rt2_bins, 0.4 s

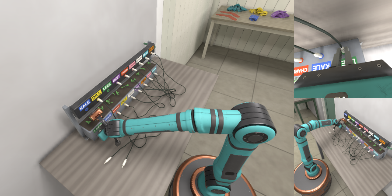R 674 396 48, 65 18 -73, -27 96 0, 11. Camera 127 497 833, 53 -45 -72, -66 -75 -2

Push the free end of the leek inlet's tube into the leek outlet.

0 126 127 131 129 128 129 189
